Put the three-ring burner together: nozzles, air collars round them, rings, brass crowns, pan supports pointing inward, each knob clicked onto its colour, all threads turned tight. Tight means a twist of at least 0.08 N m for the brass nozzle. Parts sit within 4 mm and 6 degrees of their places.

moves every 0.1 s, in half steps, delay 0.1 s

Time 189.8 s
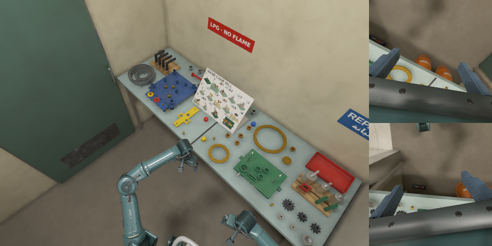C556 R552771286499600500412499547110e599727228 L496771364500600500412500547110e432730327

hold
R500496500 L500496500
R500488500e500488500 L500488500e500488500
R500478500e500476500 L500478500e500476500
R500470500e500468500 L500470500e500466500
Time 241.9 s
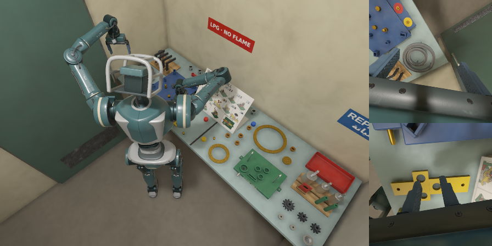C556 R490809494500600500548500588034e554718477 L392720539500600500400500504110e350680479

R524534455498436499500e528540473
R516548472498458499500e518550483
R509542484500476500500e510542490 Le502504501
R504520495e505520494
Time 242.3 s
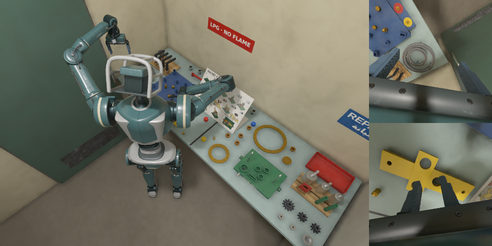C556 R493817487500600500514500599034e559727472 L392720539500600500400500504110e350680479

R501504498
hold
hold
B500501497
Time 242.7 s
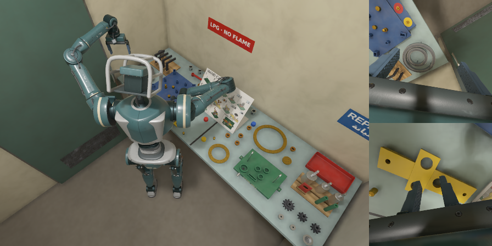C556 R494818487500600500514500599034e559728472 L392720539500600500400500504110e350680479

B498505487
B495511472
B493517458
B492522447
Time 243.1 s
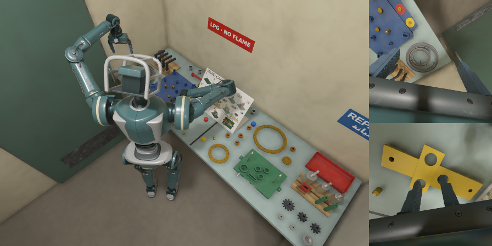C556 R495818481500600500522500598034e559728461 L397720541500600500401500512110e351680484

B492525439
B491528433
B490529429
B490528430
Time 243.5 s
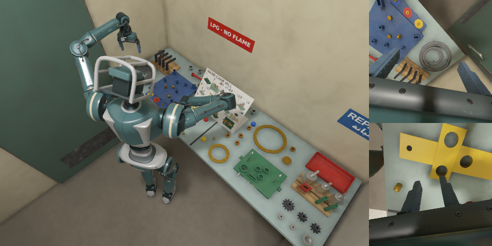C556 R495818465500600500541500591034e554728433 L412720545500600499405500532110e355680498

B491526433
B492524441
B493520450
B494515462
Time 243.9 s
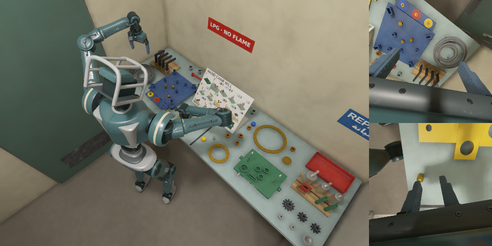C556 R493818451500600500557500582034e545728409 L426720545500600500413500549110e362680510

B496509476
B498504490
hold
hold
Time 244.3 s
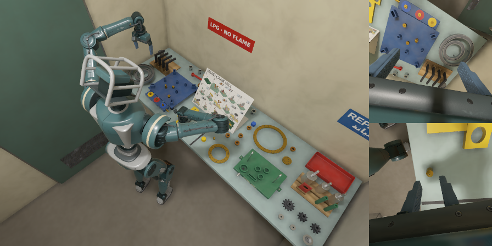C556 R492818448500600500561500579034e542728403 L429720544500600500415500553110e363680512

hold
hold
R495526504
R490550507
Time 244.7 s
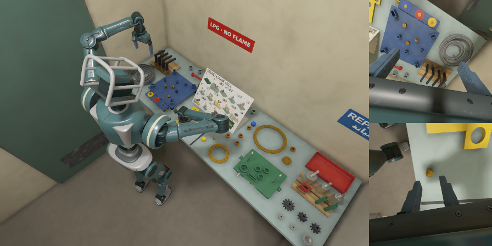C556 R492820448500600500561500579034e542729404 L429720544500600500415500553110e363680512

R492550504
R498538503
R500520500
hold
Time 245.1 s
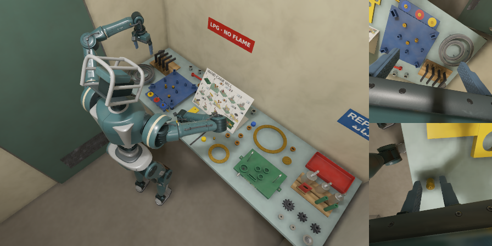C556 R491828449500600500561500579034e541734408 L429720544500600500415500553110e363680512

R500500500
hold
R500500500500500500476
hold
hold
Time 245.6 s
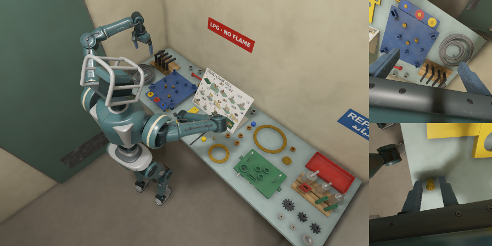C556 R491828449500600500561500579023e541735408 L429720544500600500415500553110e363680512

hold
hold
hold
R500496500500500500495
R499472504500496500500
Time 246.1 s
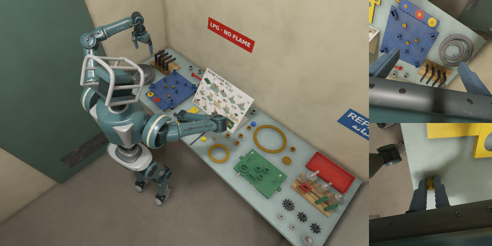C556 R491828449500600500561500579015e541734408 L429720544500600500415500553110e363680512

R493446515500488500500
R483438545498466499500e493460540
R472444577498440499500e479458577
R467460593498428499500e469466587
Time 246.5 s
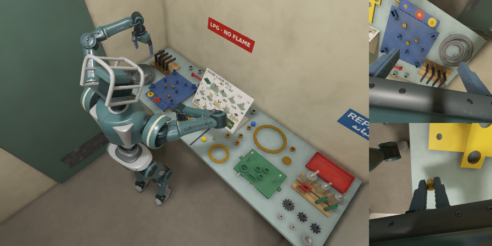C556 R487816459500600500538500592015e539727416 L429720544500600500415500553110e363679512

R465470602500422500500e463476585
R465476602499420502500
R465478599500420500500
R465478599502422501500
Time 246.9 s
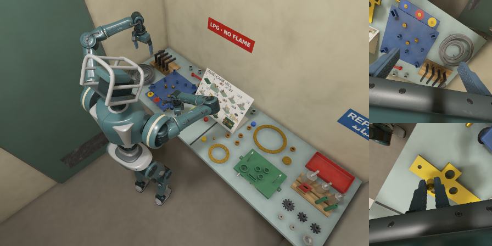C556 R480810481500600499479501598015e529723435 L429720544500600500415500553110e363679512

R465476602500422500500
R465476599500420500500
R465478599500420500500
R466478600500420500500
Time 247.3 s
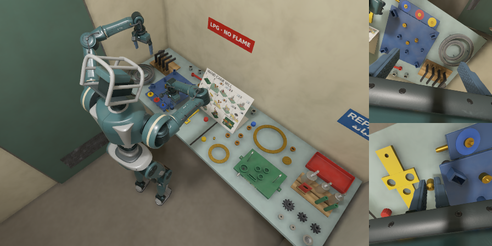C556 R472805504500600499427501568015e516724449 L429720544500600500415500553110e363679512

R466478600500420500500
R469488594502424501500
R473500585503432500500
R482524559501454498500
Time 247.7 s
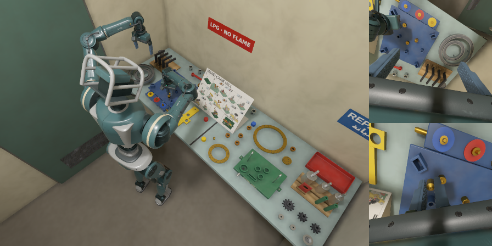C556 R465803525500600499402500518015e498729460 L429720544500600500415500553110e363679512

R490540533501474498500
R498530513503488500500
R502512504
hold
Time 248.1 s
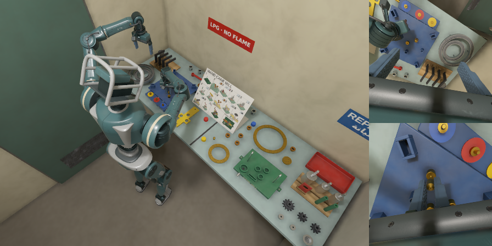C556 R463808529500600500400500505015e492733462 L429720544500600500415500553110e363679512

hold
R500508500
R498514499
R497518500
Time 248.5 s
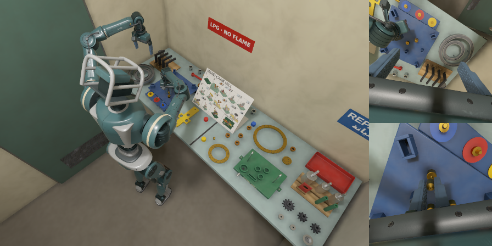C556 R463810529500600500400500505015e492734462 L429720544500600500415500553110e363679512

R497518500
R498516499
R500514500
hold
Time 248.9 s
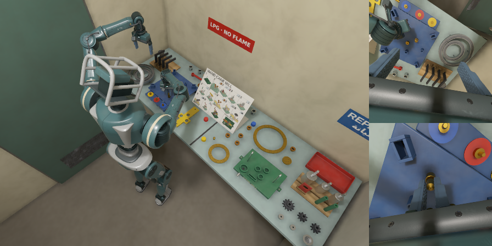C556 R463813529500600500400500506015e491736463 L429720544500600500415500553110e363679512

R502506501
R502506501498500499500
hold
hold
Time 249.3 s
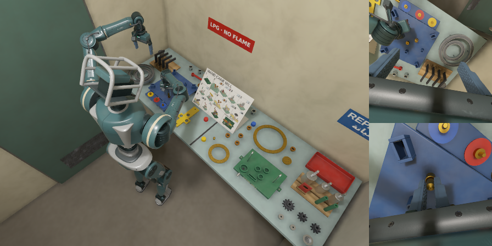C556 R463813529500600500400500506015e490736463 L429720544500600500415500553110e363679512

R500506500500548500500
R500506500500598500500
R500506500500614500500
R500506500500616500500
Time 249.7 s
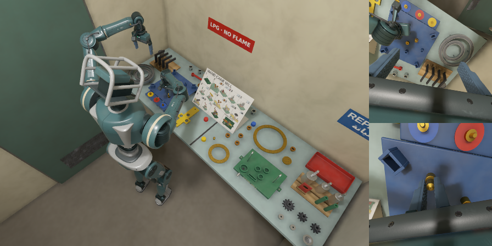C556 R463813529500600500420500559015e490736463 L429720544500600500415500553110e363679512

R502506501500616500500
R502506501500618500500
R502506501500618500500e499496502
R503506500500616500500
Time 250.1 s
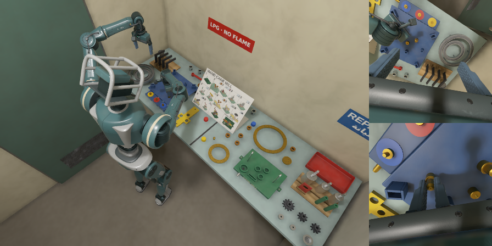C556 R462813529499600500495500600015e489736463 L429720544500600500415500553110e363680512

R503506500500616500500
R503506500500618500500
R503506500500616500500
R501504498498618499500
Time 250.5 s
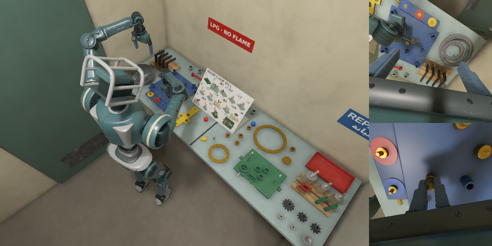C556 R463813530499600500574500567015e489735463 L429720544500600500415500553110e363680512

R502504497498618499500
R502504497500616500500
R502504497500616500500
R501504498500616500500
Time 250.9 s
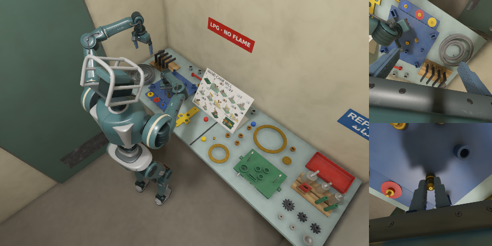C556 R463813530500600501599500485015e489734463 L429720544500600500415500553110e363680512

R500504497498618499500e492490501
R500504497500616500500
R500504497500616500500
R500504497499616502500
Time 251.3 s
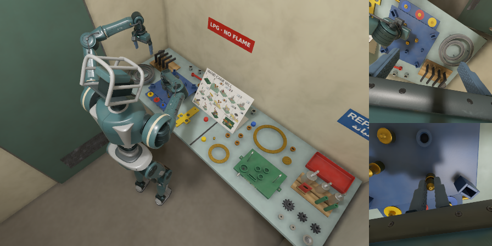C556 R463813530501600500551500414015e489732464 L429720544500600500415500553110e363679512

R500504497499616502500
R500504497500616500500
R498504499500616500500
R498504499500608500500
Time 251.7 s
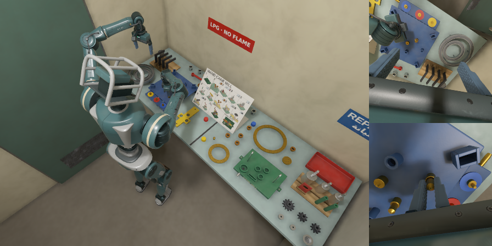C556 R463813529500600500466500406015e488731464 L429720544500600500415500553110e363679512

R498504499500566500500
R498504499500524500500
hold
hold
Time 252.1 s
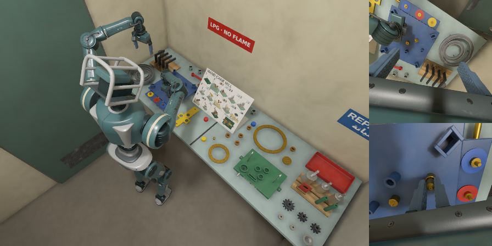C556 R463813529500600500440500420015e488731464 L429720544500600500415500553110e363679512

R500500500
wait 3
R499502502500450500510
R499502502500402500506
R500502500500386500500
R500500500500386500500
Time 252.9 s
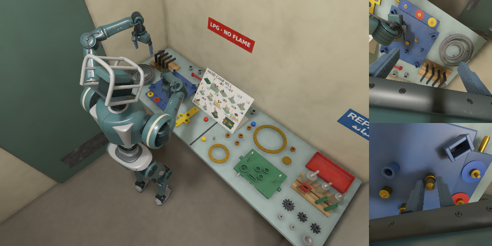C556 R463814529500600500483500401021e489732464 L429720544500600500415500553110e363679512

R499500502500384500500
R499500502500386500500
R500500500500384500500
R500498500498384499500
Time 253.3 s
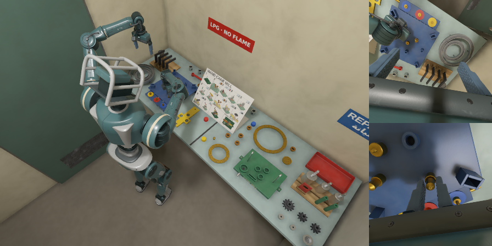C556 R463814529500600500565500424021e489733463 L429720544500600500415500553110e363679512

R500500500498384499500
R500500500500384500500
R500500500500386500500
R500500500499384502500
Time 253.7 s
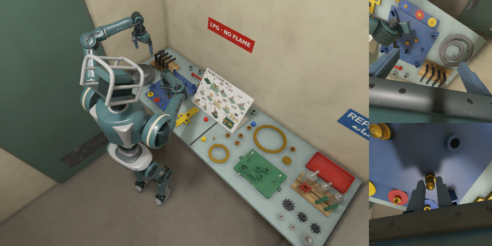C556 R463813529500600500600500502021e489734463 L429720544500600500415500553110e363679512

R500502500499384502500
R500500500500384500500
R500500500500384500500
R500500500500384500500
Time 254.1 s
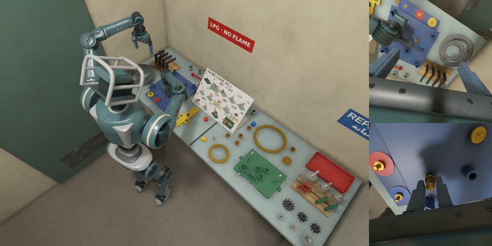C556 R463814529500600500561500579021e489736463 L429720544500600500415500553110e363679512

R500500500500386500500
R500500500500384500500
R500500500500384500500
R501500498500386500500
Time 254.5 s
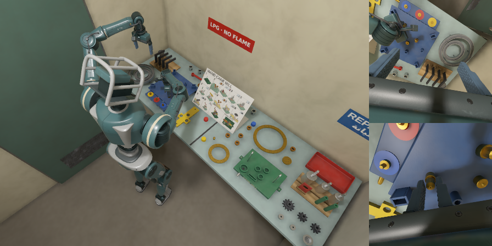C556 R463814529500600500478500598021e490736463 L429720544500600500415500553110e363679512

R501500498500384500500
R500500500497384500500
R499500502498384499500
R497502500500392500500
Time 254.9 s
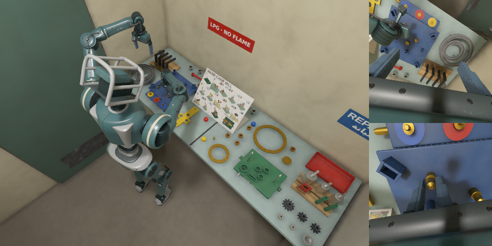C556 R463814529500600499411500545021e490737463 L429720544500600500415500553110e363679512

R500500500500432500500
hold
R500500500500498500500
R500500500
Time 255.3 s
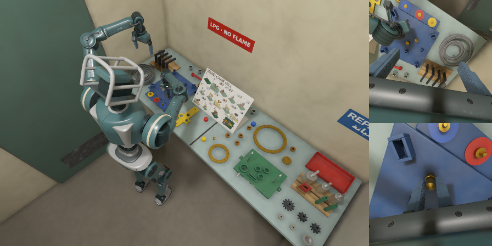C556 R463814529500600500400500505021e490737463 L429720544500600500415500553110e363679512

R500500500500508500489
R500500500500550500500
R500500500500594500500
R500500500500612500500e499492502
